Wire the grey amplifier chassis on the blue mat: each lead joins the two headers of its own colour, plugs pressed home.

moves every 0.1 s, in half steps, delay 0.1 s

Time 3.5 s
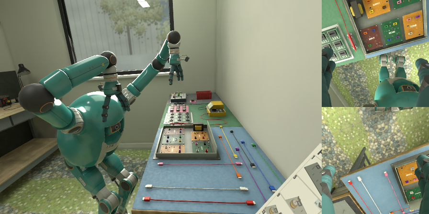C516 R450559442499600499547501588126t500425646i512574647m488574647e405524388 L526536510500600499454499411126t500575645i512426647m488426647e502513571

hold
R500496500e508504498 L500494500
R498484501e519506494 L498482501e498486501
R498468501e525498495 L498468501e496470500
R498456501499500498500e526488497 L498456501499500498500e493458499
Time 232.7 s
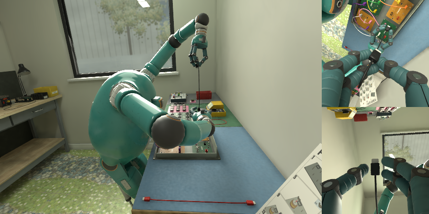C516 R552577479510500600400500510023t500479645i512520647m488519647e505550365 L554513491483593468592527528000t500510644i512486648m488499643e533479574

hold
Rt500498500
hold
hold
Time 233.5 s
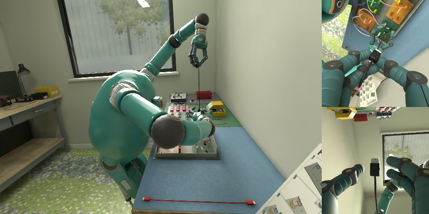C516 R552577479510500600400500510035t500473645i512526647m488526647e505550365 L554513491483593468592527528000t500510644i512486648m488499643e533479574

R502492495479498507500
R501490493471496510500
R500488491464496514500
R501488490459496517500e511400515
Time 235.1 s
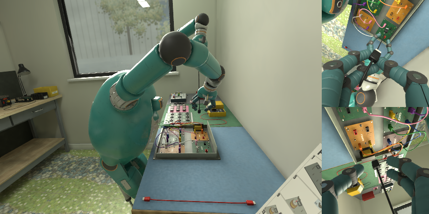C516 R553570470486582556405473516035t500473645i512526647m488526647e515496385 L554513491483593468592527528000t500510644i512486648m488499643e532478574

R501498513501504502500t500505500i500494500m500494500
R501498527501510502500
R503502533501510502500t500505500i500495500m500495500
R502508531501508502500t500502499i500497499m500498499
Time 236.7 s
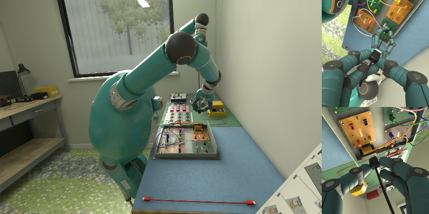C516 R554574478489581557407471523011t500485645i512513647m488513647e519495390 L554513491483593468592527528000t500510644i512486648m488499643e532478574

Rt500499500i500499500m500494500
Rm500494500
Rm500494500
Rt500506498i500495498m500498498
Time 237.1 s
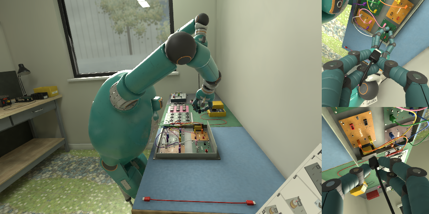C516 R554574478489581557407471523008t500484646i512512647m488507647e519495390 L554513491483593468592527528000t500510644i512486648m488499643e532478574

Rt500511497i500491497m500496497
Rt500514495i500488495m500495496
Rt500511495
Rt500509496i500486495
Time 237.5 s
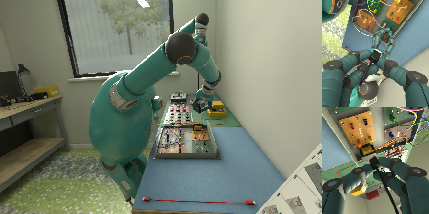C516 R554574478489581557407471523001t500488645i512512647m488502644e519495390 L554513491483593468592527528000t500510644i512486648m488499643e532478574

hold
hold
R503510494498490501500t500516492i500479490m500493497 L500518512499508498500t500483491i500520491m500508496
R505520488495478503500t500526485i500471485m500485492 L499538523500518496500t500473483i500528486m500516491
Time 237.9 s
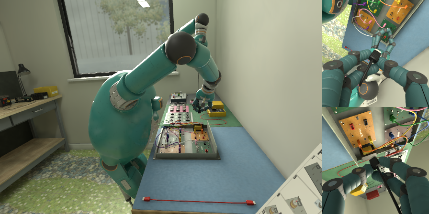C516 R554575478488581557407471522001t500489644i512513648m488501643e519495390 L554514491483593468592527527000t500510644i512486648m488499643e532478574

R508524486492470502500t500528483i500469483m500484491 L501556534499528494500t500471481i500530484m500517490
R508524486492464502500t500529482i500470484 L501566538497538490500i500531484
R506528487489456501500 L499576542493548488500
R507532489488450502500t500528482 L497582543493556488500
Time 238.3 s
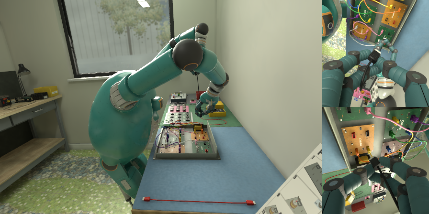C516 R555580474474584548405470500000t500491644i512513648m488495641e525501393 L554527499481594470598521504000t500507643i512486648m488504642e534484581

R508534491487446501500e543520559 L498586540490560487500e508542542
R506536490486442499500 L497588536489562488500
R502536492485440497500 L497588531487562489500
R503538494485442497500 L497588527485564490500
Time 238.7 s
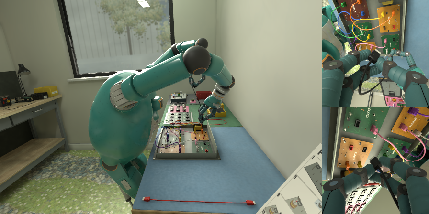C516 R556588471458588523413468464000t500492643i512513648m488495641e534506405 L553546507477594473591510459000t500507643i512486648m488504642e536493590

R504538495485444495500 L495590524483564491500
R502538499487446494500 L494592517482562492500
R500538500489450493500 L493592511483558494500e519546505
R499538498492458493500 L494590506485554497500e522542499
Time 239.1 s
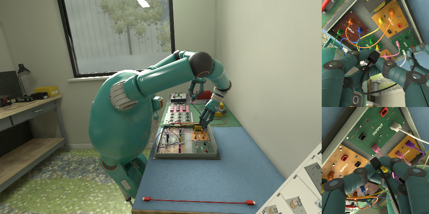C516 R556596470457590496433465434000t500492643i512513648m488495641e540510418 L552566512471592473562497422000t500507643i512486648m488504642e540505595

R499538498493468495500e508510535 L494582501487546498500
R500540500495478496500 L495574498490538499500
R501532502498490497500 L495558498491528500500
R497534499 L495550498494518501500
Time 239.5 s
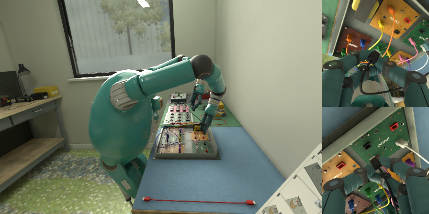C516 R557604469462591482448464423000t500492643i512513648m488495641e542513425 L551583512463590477533489406000t500507643i512486648m488504642e545514594

R500514500 L499522498
R500504500 L500506500499502498500
hold
hold
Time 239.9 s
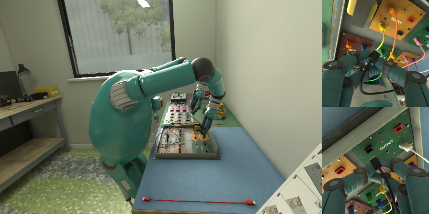C516 R556607469462591482448463423000t500492643i512513648m488495641e543516426 L550588512462590477528487405000t500507643i512486648m488504642e546518593

R502508499495500498500
R502516499488498500500
R502520499488498500500
R502520499493500499500
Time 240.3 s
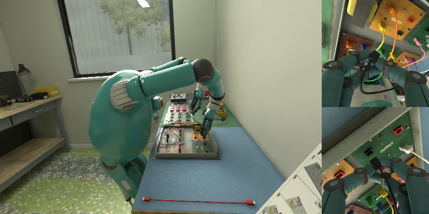C516 R557609469463590477449459424000t500492643i512513648m488495641e543517429 L550588512462590477528487405000t500507643i512486648m488504642e546518593

R501516497
R499514498
R500512500
R500512500
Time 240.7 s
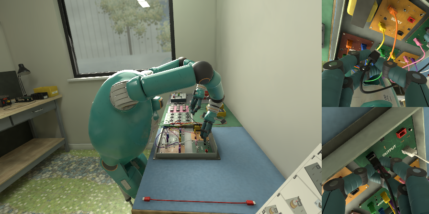C516 R557613468463589475448458425000t500492643i512513648m488495641e544519431 L550588512462590477528487405000t500507643i512486648m488504642e546518593

R500512500
R500516500
R499520498500500500500
R499522498
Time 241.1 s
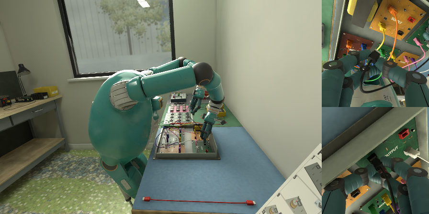C516 R557614468463589475448458426000t500494642i512515648m488496641e544520431 L550588512462590477528487405000t500507643i512486648m488504642e546518593

R500526500
R499526498
hold
R498522497t500522486i500465483
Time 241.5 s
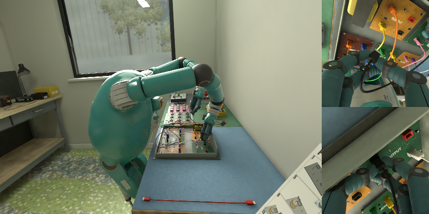C516 R557616469464590475448458425000t500497640i512517648m488496641e545522432 L550588512462590477528487405000t500507643i512486648m488504642e546518593

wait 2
R497514495
R497510495
R498504497 L502498499
R498500497t500521487i500468484
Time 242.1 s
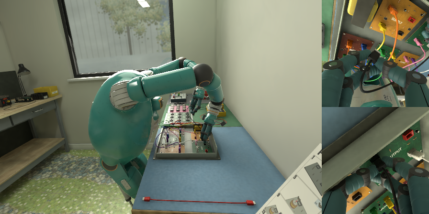C516 R557616469464590474449458425000t500497640i512517649m488496641e545522432 L550588512462590476528487405000t500507643i512486648m488504642e547518593

R498498497t500513492i500473487m500496497
R498498497t500498501i500488495m500510503
R498496497t500487504i500499497m500520505
R499492498t500485505i500501498m500520506
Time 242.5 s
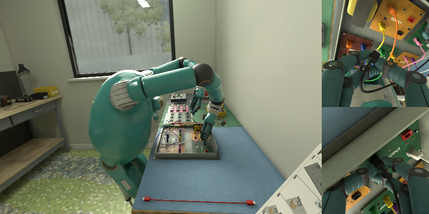C516 R557616469463590475448458425000t500494642i512517649m488499641e545521431 L550588512462590477528487405000t500507643i512486648m488504642e546518593

R500484500t500485504i500501498m500516504
R505474502t500489503i500501499
R522466494t500492501
R539458484t500497500 L501502497501502502500
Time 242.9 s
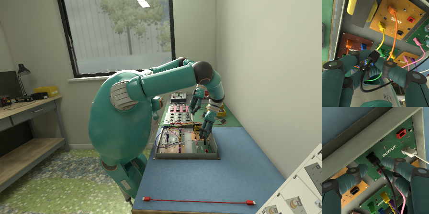C516 R558611468463590475448458425022t500478646i512518646m488517646e544519431 L550588512462590477528487405000t500507643i512486648m488504642e546518593

R543444466501496497500t500502499e491468484 L498504485507502501500
R538434446503492494500t500505499e483450462 L497506470512500498500
R525438419507488492500 L495506455517500497500
R515452397508486491500 L493508447523500496500
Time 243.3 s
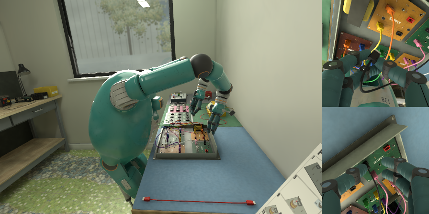C516 R566598459467591475450461423021t500479646i512518646m488518646e542512426 L550589508463591482527493404000t500507643i512486648m488504642e549517588

R513466385511482487500 L492512438531500494500
R507484379513480486500 L492518433535500494500
R504494378513480486500e442482395 L492526433538500494500
R503498376513480486500e437490400 L493534439536500495500
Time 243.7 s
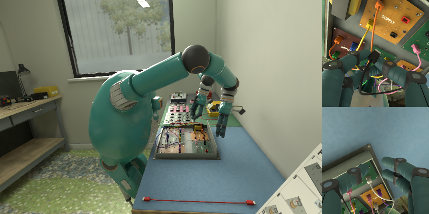C516 R568593434479596480458473413020t500481646i512518646m488518646e533505403 L548592494466594505528515405000t500507643i512486648m488504642e557515566

R503498376514480488500e430502402 L493544456529502495500
R503500376514478488500e428510410 L495546471523502496500
R503504379514480488500e428514421 L498544485512500498500
R503508379515480489500 L499540494504500500500
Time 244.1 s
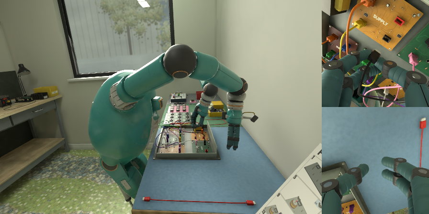C516 R569593407491599488471486405020t500481646i512518646m488518646e517504382 L547601486468592525527534410000t500507643i512486648m488504642e558519542

R504518381513482490500 L499530498
R504534385511484491500 L500522500
R505550403509486492500 L500512500
R505558424508490493500 L500504500
